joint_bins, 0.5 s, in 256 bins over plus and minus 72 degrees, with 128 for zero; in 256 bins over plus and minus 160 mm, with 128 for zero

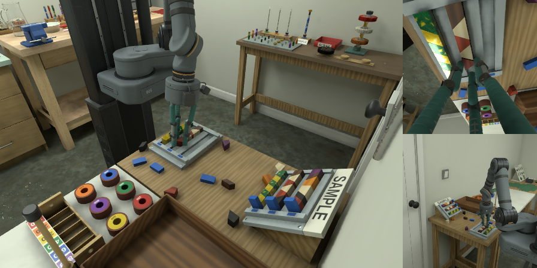R joints -58 95 21 134 -33 22 42, 360 -88 38, 1 -20 -98, 86 50 -9, 26. Torso joints 732. Base. Camera 829 -522 531, -52 61 -59, 76 64 -1

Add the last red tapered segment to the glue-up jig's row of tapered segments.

127 128 128 128 128 128 129 43 128 128 128 128
